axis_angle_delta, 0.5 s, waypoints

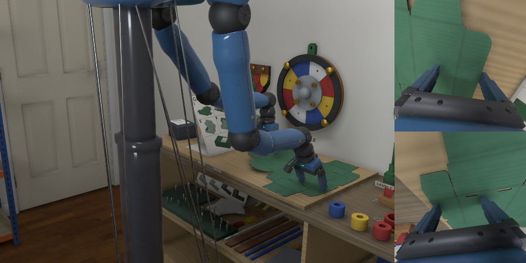R 542 -122 37, 41 5 -91, -12 99 0, 94. L 588 207 71, 2 -4 -100, -13 99 -5, 94. Base. Camera -584 -1170 685, 48 83 -29, 86 -50 0

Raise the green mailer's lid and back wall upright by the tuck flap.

right position: 0.0 0.0 -1.3; rotation: -0.13 0.70 0.70 0.7
left position: 0.9 -5.6 9.9; rotation: 0.66 0.75 0.02 0.9
base: 0.0 0.0 0.0
